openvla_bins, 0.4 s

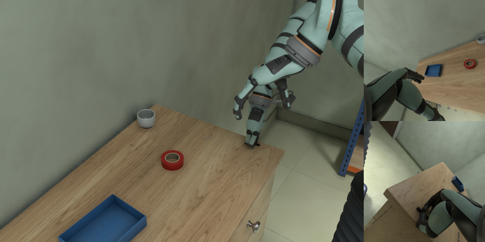R 206 71 1122, 1 80 59, -48 52 -70, 0, tips 15 30 90, 16 45 91, 6 37 57. L 153 -24 739, 0 81 59, 98 -13 18, 81, tips 13 10 103, 18 -89 104, 3 -90 105. Camera 719, 0 -81 -59

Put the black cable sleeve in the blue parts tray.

127 120 122 128 128 128 0 128 128 128 128 128 128 128 128 127 128 128 128 128 128 128 255 128 128 128 128 128 128 128 128 128
